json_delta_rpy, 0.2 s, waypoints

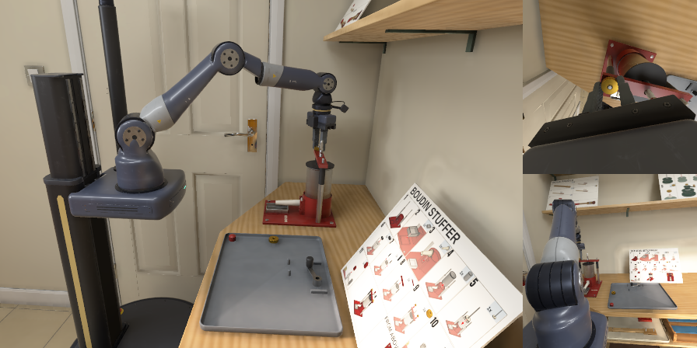R 649 189 237, 0 0 -100, 52 -85 0, 29. Base. Camera 507 -1006 546, -5 94 -33, 100 6 2

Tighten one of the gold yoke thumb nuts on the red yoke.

{"arm": {"position": {"x": 0.7, "y": 0.0, "z": 0.1}, "rotation": {"roll": -0.1, "pitch": 0.1, "yaw": 0.5}, "grip": 0.35}, "base": {"forward": -0.2, "left": 0.0, "turn_left": 0.0}}
